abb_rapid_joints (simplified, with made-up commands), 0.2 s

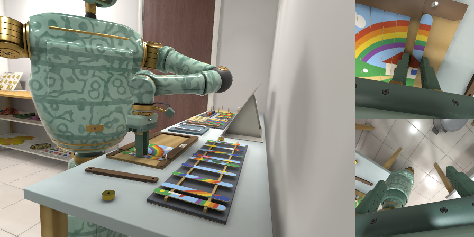R joints 124 52 -93 81 -130 138 158, 529 -355 324, 0 0 -100, 0 -100 0, 110. L joints 82 36 -98 131 98 -103 -12, 335 115 21, 1 0 -100, 64 -77 1, 22. Torso joints 273. Base. Camera 946 -106 240, -86 48 -16, 48 87 5
T_ROB_R: MoveAbsJ [124.3,52.1,-92.9,81.4,-130.1,138.2,158.2], v10, fine, tool0;
T_ROB_R: g_MoveTo 110.0;
T_ROB_L: MoveAbsJ [81.5,36.4,-97.8,130.6,97.9,-103.4,-11.8], v10, fine, tool0;
T_ROB_L: g_MoveTo 22.1;
Set_torso [273.2];
Set_base [0.0,0.0,0.0];

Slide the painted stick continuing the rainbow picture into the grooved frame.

T_ROB_L: MoveAbsJ [83.6,36.9,-97.4,131.8,100.5,-104.0,-11.1], v60, fine, tool0;
T_ROB_L: g_MoveTo 21.6;
Set_base [0.1,0.0,0.0];
